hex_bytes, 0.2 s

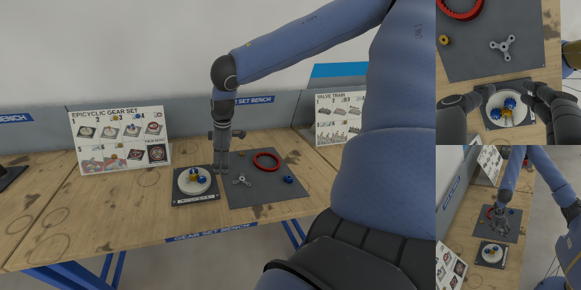R 13 462 485, -1 100 0, -6 0 -100, 51, tips 0 -37 177, 15 36 178, -15 36 178. Head -33 37. Camera 586, 0 60 80, 100 0 0

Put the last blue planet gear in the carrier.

A4A7C48167F67F97CEA84800800800800800800800800800800800
